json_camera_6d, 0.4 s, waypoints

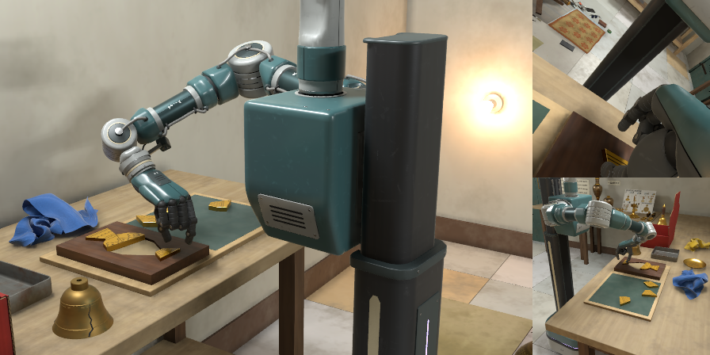R -173 115 1378, 12 97 21, 81 3 -59, 25, tips 15 19 125, 15 75 125, 7 44 74, -10 40 66, -21 39 60. Base. Camera 571, -1 -96 -29
{"arm": {"position": [-0.173, 0.115, 1.378], "rotation": [0.576, -0.237, 0.782, 0.809, 0.028, -0.588], "gripper": 0.025, "thumb": [0.015, 0.019, 0.125], "index": [0.015, 0.075, 0.125], "middle": [0.007, 0.044, 0.074], "ring": [-0.010, 0.040, 0.066], "little": [-0.021, 0.039, 0.060]}, "base": [0.000, 0.000, 0.000]}

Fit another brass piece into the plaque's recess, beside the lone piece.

{"arm": {"position": [-0.176, 0.102, 1.389], "rotation": [0.632, -0.221, 0.743, 0.768, 0.050, -0.638], "gripper": 0.026, "thumb": [0.015, 0.018, 0.125], "index": [0.015, 0.075, 0.126], "middle": [0.007, 0.044, 0.074], "ring": [-0.010, 0.040, 0.066], "little": [-0.022, 0.039, 0.060]}, "base": [0.000, 0.000, 0.000]}
